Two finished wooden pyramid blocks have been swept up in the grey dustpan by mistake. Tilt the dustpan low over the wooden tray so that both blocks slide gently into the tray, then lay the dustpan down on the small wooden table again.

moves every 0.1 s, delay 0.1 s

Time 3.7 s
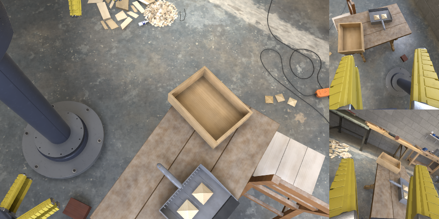C567 R415711280560507580577467445110e308743266 L454665401532573440422485440110e464667504

hold
R503503501501501502500
R509507504502501505500
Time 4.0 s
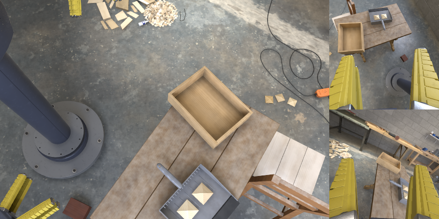C567 R416712281560507579577469444110e308743266 L454665401532573440422485440110e464667504

R519513509503503509500
R529520515505505515500
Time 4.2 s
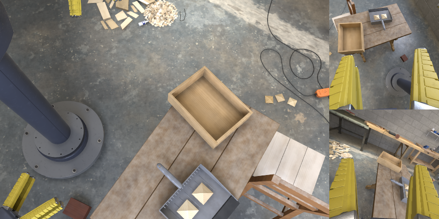C567 R419714282561509579578474443110e310744266 L454665400532573440422485440110e464667504

R538524521507507521500
R544527527507509526500e529506502
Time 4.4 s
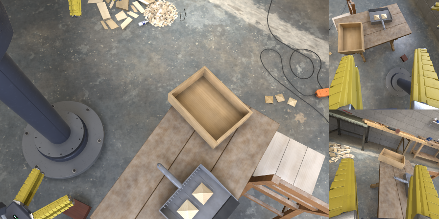C567 R427719286563514577578489438110e315745266 L454665400532573440422485440110e464666504

R545525530505510528500e535505501
R544523532504511528500
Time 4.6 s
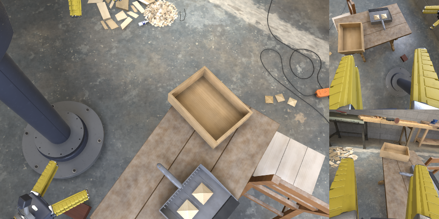C567 R439726295564527572572512432110e323747267 L454665401532573440422485440110e464666504

R542520531502512527500
R540518532500514527492e545497498
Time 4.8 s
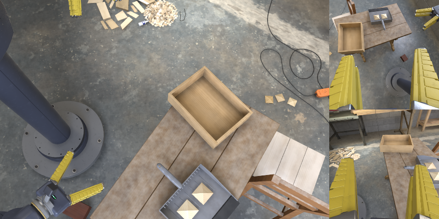C567 R448731301563539567562527426110e331746266 L454665400532573440422485440110e464666504

R538517530498515527500e549496500
R535517528496516526481e553493502
